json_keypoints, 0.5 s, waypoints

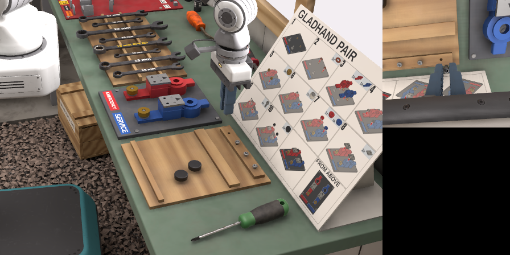R 528 -406 81, 1 0 -100, -14 99 -1, 10. Base. Camera 193 -1447 775, 20 80 -57, 98 -20 5
{"arm": {"points": [526.7, -405.4, 201.2, 530.1, -420.5, 81.3, 525.9, -391.2, 81.1]}, "base": [0.0, 0.0, 0.000]}

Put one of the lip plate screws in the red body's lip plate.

{"arm": {"points": [418.8, -252.8, 214.2, 420.5, -263.0, 94.2, 417.9, -243.1, 94.2]}, "base": [0.2, 0.0, 0.000]}
